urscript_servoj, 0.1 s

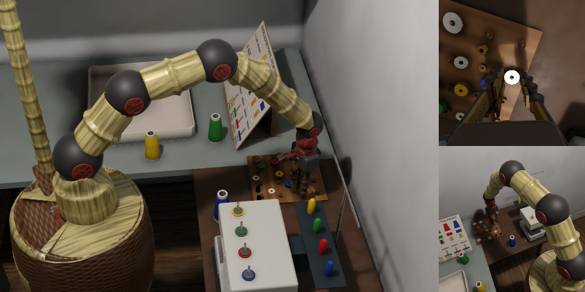R joints 7 42 27 72 0 39 -4, 694 -83 37, -1 0 -100, -6 -100 0, 27. Torso joints 252. Base. Camera -168 -1185 1521, 33 65 -69, 89 -46 0
servoj([0.1261, 0.7276, 0.4695, 1.2612, 0.0022, 0.6867, -0.0689])
rq_move(202)
set_torso([0.252])
set_base([0.000, 0.000, 0.0000])

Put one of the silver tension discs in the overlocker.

servoj([0.1281, 0.6812, 0.4603, 1.2847, 0.0022, 0.7184, -0.0708])
rq_move(208)
